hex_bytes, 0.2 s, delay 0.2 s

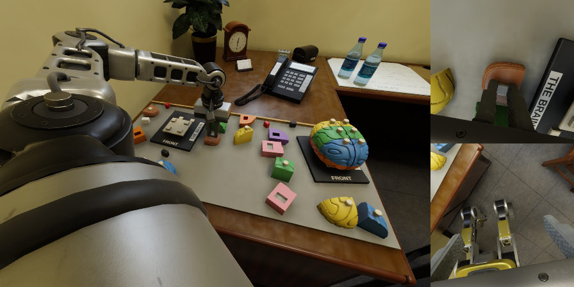R 307 128 -64, 0 100 0, 58 0 -81, 110. L -8 433 487, 0 100 0, -96 0 29, 15. Base. Head 54 45. Camera 1231, 0 71 71, 100 0 0

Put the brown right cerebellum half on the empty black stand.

8008008008008008000007F38176F38018027B7FFF800800800800800
